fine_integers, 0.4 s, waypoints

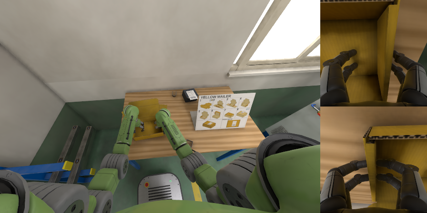R 511 -77 25, 24 -2 -97, -7 100 -4, 11, tips 18 -15 128, 18 12 128, -18 13 128, -18 -14 128. L 505 137 20, 0 6 -100, -1 100 6, 78, tips 18 47 147, 18 -47 147, -18 -48 147, -18 47 147. Base. Head -7 53. Camera 103 -11 827, 60 -7 -80, -12 -99 0
51075,-7674,2527,-1039,28950,-400,1107,1756,-1469,12800,1842,1237,12791,-1842,1263,12840,-1842,-1367,12776,50535,13712,2024,-176,31354,875,7841,1798,4728,14692,1842,-4712,14659,-1842,-4799,14668,-1842,4689,14674,0,0,0,-1242,9209

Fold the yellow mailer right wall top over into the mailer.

51513,-7595,5914,-1593,24756,-1949,1108,1856,-1173,13101,1842,1584,13015,-1842,1019,13045,-1842,-1235,13075,50048,14265,566,-252,31375,1725,6351,1793,4734,14688,1842,-3358,14757,-1842,-4399,14668,-1842,4737,14664,3,-15,-7,-1232,9208
